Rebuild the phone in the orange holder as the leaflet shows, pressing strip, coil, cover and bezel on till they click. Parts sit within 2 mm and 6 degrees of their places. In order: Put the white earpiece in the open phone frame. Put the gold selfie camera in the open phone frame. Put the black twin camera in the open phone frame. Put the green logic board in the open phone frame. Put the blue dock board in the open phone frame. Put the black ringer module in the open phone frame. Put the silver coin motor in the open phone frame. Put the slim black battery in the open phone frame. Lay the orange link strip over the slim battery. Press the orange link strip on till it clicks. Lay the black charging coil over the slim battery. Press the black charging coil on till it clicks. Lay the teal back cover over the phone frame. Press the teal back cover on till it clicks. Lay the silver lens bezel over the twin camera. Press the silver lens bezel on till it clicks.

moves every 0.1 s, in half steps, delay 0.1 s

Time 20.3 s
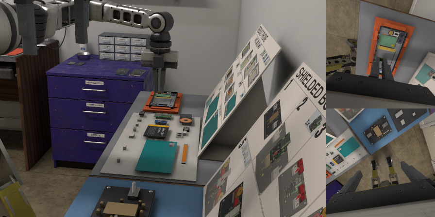C519 R459530405500600500455500411110e409495357 L501589546500600499599500488009e435528574

L519520564
L510518529
L503510508502502500500
hold
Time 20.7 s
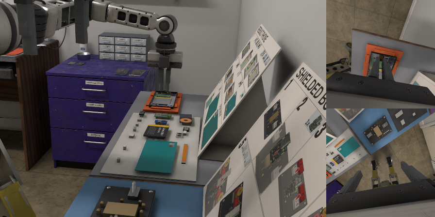C519 R459530405500600500455500411110e409495357 L505594561500600499599500488009e435528574

hold
hold
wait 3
L502504500
L502506502
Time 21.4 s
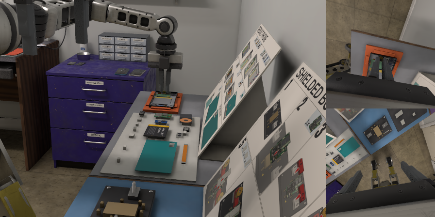C519 R459530405500600500455500411110e409495357 L505594561500600500599500487009e435528574

hold
hold
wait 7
L498500500
hold
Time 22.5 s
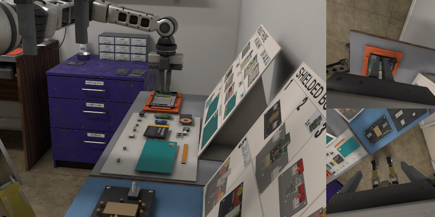C519 R459530405500600500455500411110e409495357 L505595561500600500599500487009e435528574

hold
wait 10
L500500500498498500514
L500500500498498500506
L500500500500500500500
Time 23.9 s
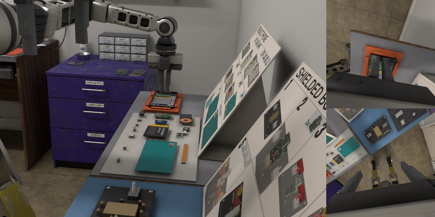C519 R459530405500600500455500411110e409495357 L505595561500600499599500488009e435528574

hold
hold
hold
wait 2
L500488498
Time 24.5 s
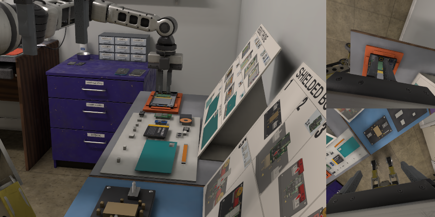C519 R459530405500600500455500411110e409495357 L505595561500600499599500488015e435528574

L497474490500500500508
L486474460e488504504
L474482429
L469490411
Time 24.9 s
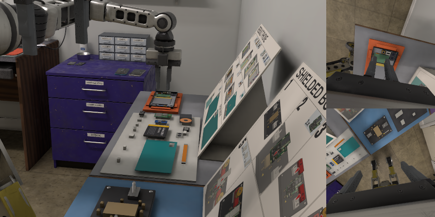C519 R459530405500600500455500411110e409495357 L503590555500600499599500488023e434528574

L467496408500500500500
L467498408
L469500409
L469500409
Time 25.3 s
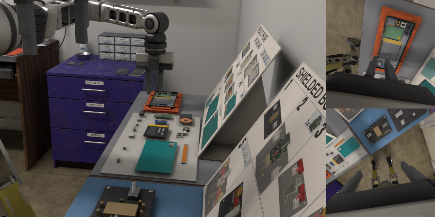C519 R459530405500600500455500411110e409495357 L496589535501600500599499488023e435528574

L469502411
L472510419
L476520433
L484522456
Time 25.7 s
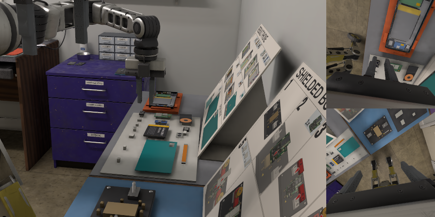C519 R459530405500600500455500411110e409495357 L490591516501600500599499488023e442530571

L490518475
L497510490
hold
hold
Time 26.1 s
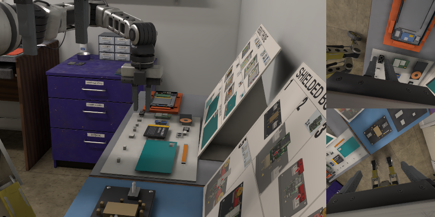C519 R459530405500600500455500411110e409495357 L489594512500600499599500488023e446531570

hold
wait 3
L502506498
L502512498
L502510500
